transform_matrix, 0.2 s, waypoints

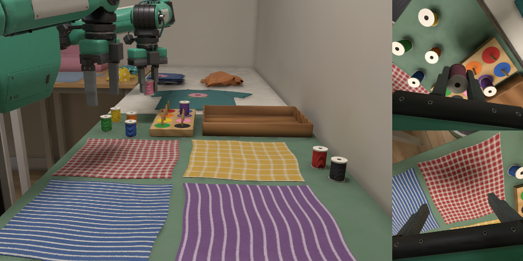R 452 -215 156, 0 0 -100, 0 100 0, 110. L 461 96 114, 0 0 -100, 70 71 0, 30. Base. Camera 789 -974 321, -16 94 -29, 99 17 1
right matrix: -1.000 0.000 -0.002 0.452 0.000 1.000 0.000 -0.215 0.002 0.000 -1.000 0.156; gripper: 0.110
left matrix: -0.714 0.700 0.004 0.461 0.700 0.714 0.000 0.096 -0.003 0.003 -1.000 0.114; gripper: 0.030
base: 0.000 0.000 0.000

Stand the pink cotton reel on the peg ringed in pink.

right matrix: -1.000 0.000 -0.001 0.452 0.000 1.000 0.000 -0.215 0.001 0.000 -1.000 0.155
left matrix: -0.716 0.698 0.005 0.525 0.698 0.716 -0.005 0.077 -0.007 0.000 -1.000 0.114; gripper: 0.024
